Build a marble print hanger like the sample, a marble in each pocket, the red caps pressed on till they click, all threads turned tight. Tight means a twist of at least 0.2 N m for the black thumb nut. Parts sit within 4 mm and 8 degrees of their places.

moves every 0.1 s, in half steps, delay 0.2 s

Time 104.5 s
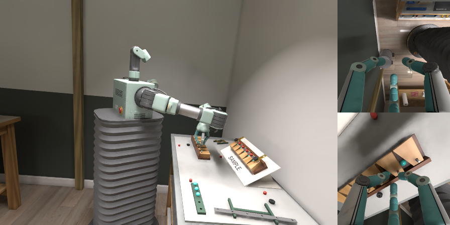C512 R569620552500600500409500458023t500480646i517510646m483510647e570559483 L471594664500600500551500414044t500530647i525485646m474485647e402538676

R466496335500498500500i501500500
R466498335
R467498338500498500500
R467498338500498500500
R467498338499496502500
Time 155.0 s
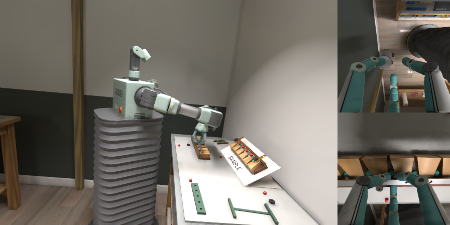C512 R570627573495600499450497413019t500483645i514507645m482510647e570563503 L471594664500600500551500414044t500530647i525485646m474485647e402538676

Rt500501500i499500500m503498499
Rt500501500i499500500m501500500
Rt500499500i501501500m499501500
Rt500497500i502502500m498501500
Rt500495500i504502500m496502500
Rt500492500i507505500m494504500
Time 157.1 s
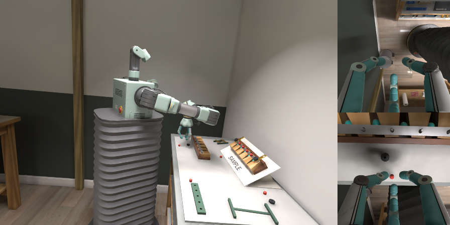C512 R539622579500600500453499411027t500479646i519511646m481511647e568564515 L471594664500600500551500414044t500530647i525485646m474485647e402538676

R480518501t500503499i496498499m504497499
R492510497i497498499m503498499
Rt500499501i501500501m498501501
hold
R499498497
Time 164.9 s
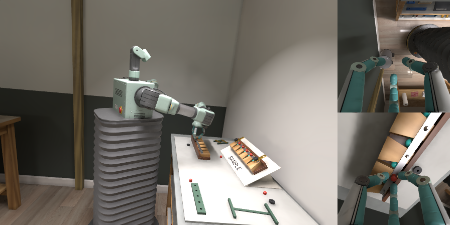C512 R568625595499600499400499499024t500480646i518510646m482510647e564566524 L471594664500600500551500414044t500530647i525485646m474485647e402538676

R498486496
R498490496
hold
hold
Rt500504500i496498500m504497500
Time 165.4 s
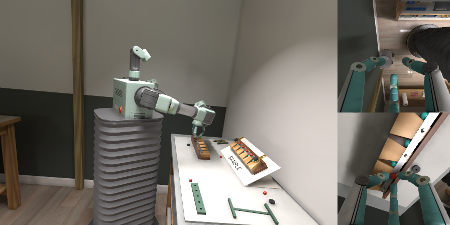C512 R568622594500600500400500499024t500480646i518510646m482510647e565565524 L471594664500600500551500414044t500530647i525485646m474485647e402538676

hold
Rt500504500m504497500
Rt500504500i496498500m505498500
Rt500504500i496498500m505498500
Rt500504500i496498500m505498500
Rt500504500i496498500m505497500
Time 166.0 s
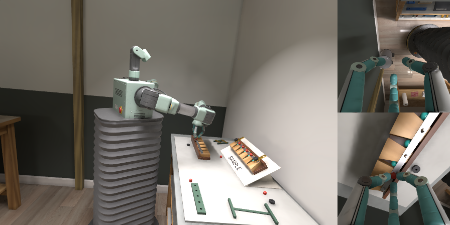C512 R568622594500600500400500499013t500485646i513507646m487507647e565565524 L471594664500600500551500414044t500530647i525485646m474485647e402538676

Rt500504500i496498500m505497500
Rt500504500i496498500m505497500
Rt500504500i496497500
Rt500504500i495497500m503498499
Rt500505500m503498499
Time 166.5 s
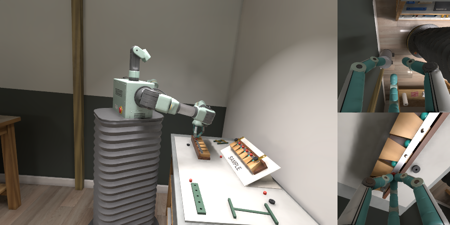C512 R568622594500600500400500499001t500491646i508505647m494504647e565565524 L471594664500600500551500414044t500530647i525485646m474485647e402538676

R499500497t500504498i494497496m507496496
R499506497t500505498i493496496
R499510497t500505497
R499512497m508495496
R500514496t500507497i490495495m511493495
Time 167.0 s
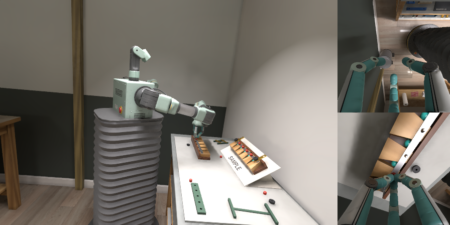C512 R568623595500600500400500499000t500492647i507504647m494504647e564565524 L471594664500600500551500414044t500530647i525485646m474485647e402538676

R500518496
R500524496m511493494
R502528494
R502532494
R503536495
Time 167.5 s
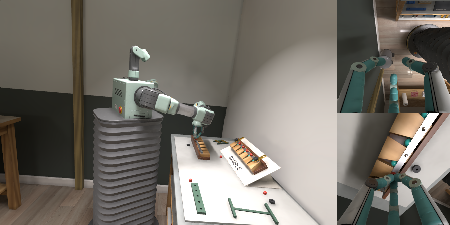C512 R568623595500600500400500499000t500493647i507504648m494504648e564565524 L471593664500600500551500414044t500530647i525485646m474485647e402538676

R503540495
R502546494m511493494
R499548494
R503500499500500500500
hold
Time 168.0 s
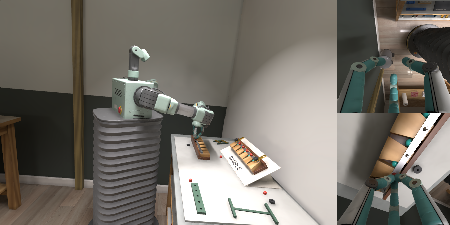C512 R568624595500600501400500499000t500494646i507505648m495505648e564566524 L471593663500600500551500414044t500530647i525485646m474485647e402538676

hold
Rt500506497i488492493m512491493
Rt500507496i487491492m512490492
Rt500508496i486490491m514489491
R509490487500506500500t500504498i493495496m507495496
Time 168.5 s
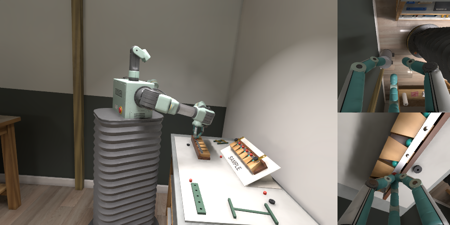C512 R569624595500600500400500499000t500494647i508506649m495505649e564565524 L471594664500600500551500414044t500530647i525485646m474485647e402538676

R523470467500516500500t500501500i500501500m500501500
R547458435500536500500t500498500i501501500m499501500
R571462398500554500500t500497500i504502501m499501499
R587476373502570501500t500491499i507503499m492503498
R596488359502576501500t500489500i509504498m489504498
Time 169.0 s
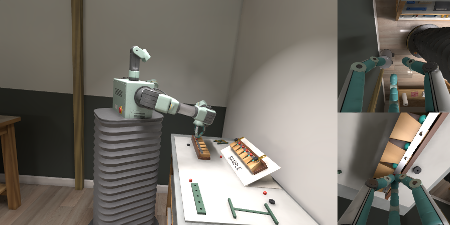C512 R572621592500600500400500507001t500494647i508506648m494507649e566564520 L471594664500600500551500414044t500530647i525485646m474485647e402538676

R598496359500578500500
R598500359500578500500t500495500i504502499m494502499
R592506369500574500500t500498500m498500500e497514412
R583516380500568500500
R565526404500556500500
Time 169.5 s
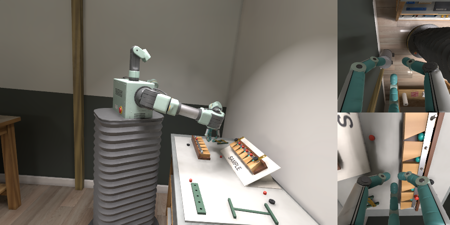C512 R592618564500600501418500557021t500482647i516510647m484510647e570563496 L471593663500600500551500414044t500530647i525485646m474485647e402538676

R546538432498540499500e493514470
R525536461500524500500e497508486
R511524483
R502510494
R498502499
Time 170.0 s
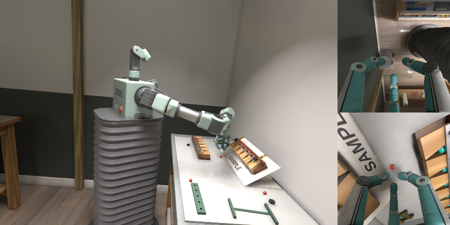C512 R605624546500600501445499583022t500481647i516510647m484510647e569567484 L471593663500600500551500414044t500530647i525485646m474485647e402538676

hold
hold
R496528495498500499500
R494554491497500501500
R492568490497500501500
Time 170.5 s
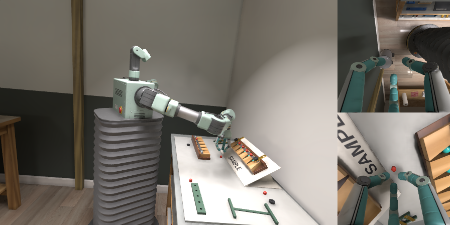C512 R605626545500600501446499584022t500481647i516510647m484510647e568567484 L471593664500600500551500414044t500530647i525485646m474485647e402538676

R494556494t500504500i497498500m504498500
R498534496t500505500i496497500m505497500
R498514499t500505500
Rt500505500i496497500m505497500
Rt500505500i496497500m505497500
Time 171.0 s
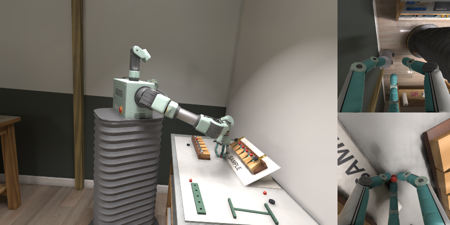C512 R605637544500600499446500584015t500485647i514508647m487508647e567572485 L471594664500600500551500414044t500530647i525485646m474485647e402538676

Rt500502499i498499499m503498499
Rt500504497i494496496m507497496
Rt500505496i493496495m508496494
Rm508496495
R498490496
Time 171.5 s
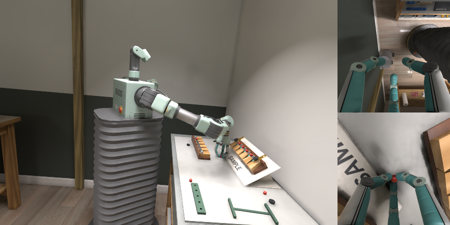C512 R605637544500600500446500584011t500487646i512507646m489506647e567573485 L471594664500600500551500414044t500530647i525485646m474485647e402538676

R499478497t500505498m507497497
R499464497
R498460499
R498468499
hold
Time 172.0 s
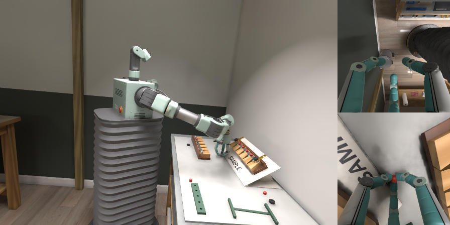C512 R605634544500600500446500584010t500487646i512507646m489507646e567571484 L471594664500600500551500414044t500530647i525485646m474485647e402538676

hold
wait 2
R474480521500480500500
R447464549500458500500
R416452582500432500500
R397452600502416501500
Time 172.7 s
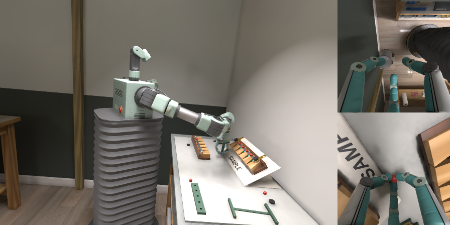C512 R604630545500600499444500583010t500487646i512507646m489507646e568569484 L471594664500600500551500414044t500530647i525485646m474485647e402538676

R387456613502408501500
R383462615502406501500
R391466606502412501500
R404472593501422503500
R427484569501442503500
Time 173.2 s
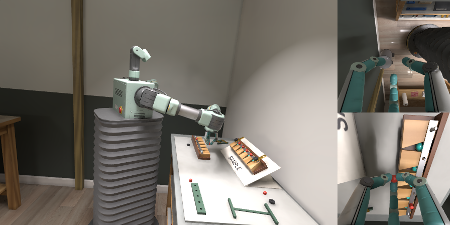C512 R582621568500600500406500533010t500487646i512507646m489507646e570563500 L471594664500600500551500414044t500530647i525485646m474485647e402538676

R448498547501462503500
R470504524
R487506509
hold
hold
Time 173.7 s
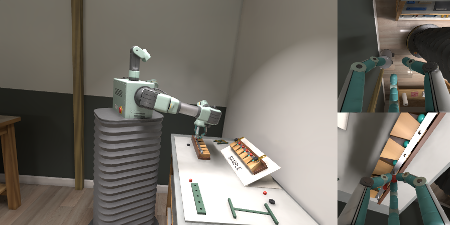C512 R569619580499600500400499500010t500487646i512507646m489507646e569561509 L471594664500600500551500414044t500530647i525485646m474485647e402538676

R499498497501500498500
hold
hold
hold
hold
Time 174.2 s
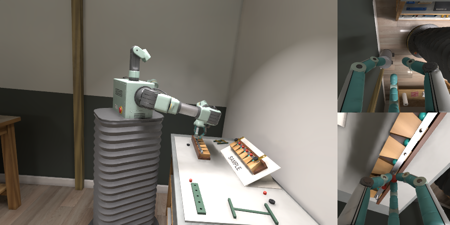C512 R569620580499600500400499499010t500487646i512507646m489507646e569561509 L471594664500600500551500414044t500530647i525485646m474485647e402538676

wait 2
R499500497
R499504497
R500508496
R500512496499500502500
R502512497
R500512496
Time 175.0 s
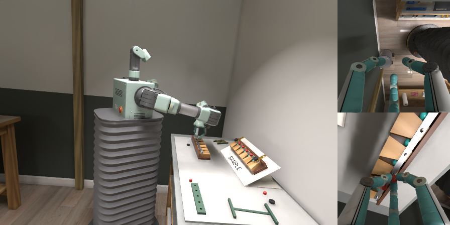C512 R569621580499600500400499499010t500487646i512507646m489507646e569562509 L471594664500600500551500414044t500530647i525485646m474485647e402538676

R499512497
R499514497
R499514497
R499512497
R499508497
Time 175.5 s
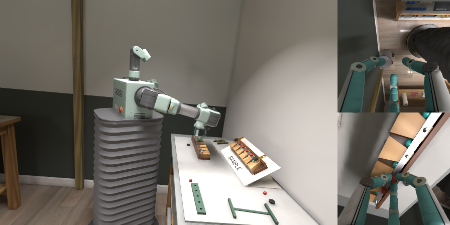C512 R569624580498600500400498499010t500487646i512507646m489507646e568564510 L471594664500600500551500414044t500530647i525485646m474485647e402538676

R499504497
hold
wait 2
Rt500503498i496498498m505497497
Rt500501499i498499499m502499499
Rt500499500i501500500m499500500
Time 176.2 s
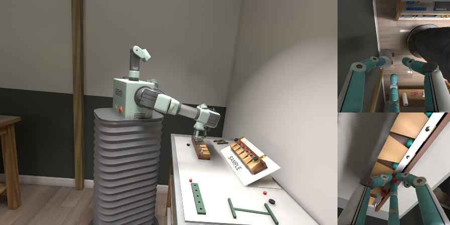C512 R569626580498600500400498499010t500487646i512507646m489507646e568565510 L471594664500600500551500414044t500530647i525485646m474485647e402538676

Rt500498500i502501500m498501500
Rt500497500i503502500m497502500
Rt500496500i504502500m496502500
Rt500495500m496503500
hold
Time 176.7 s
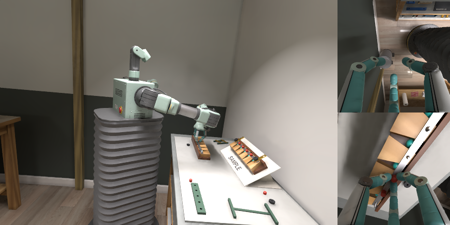C512 R569626580498600500400498499015t500485646i514508646m487508647e568565510 L471594664500600500551500414044t500530647i525485646m474485647e402538676

hold
hold
hold
R498492496
R498488496
R498484496501500498500
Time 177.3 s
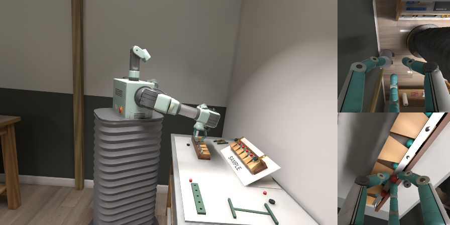C512 R569626580498600500400498499024t500480646i517510646m483510647e568565509 L471594664500600500551500414044t500530647i525485646m474485647e402538676

R497484498
R498482499
R499482497499500497500
R499486497
R498492496
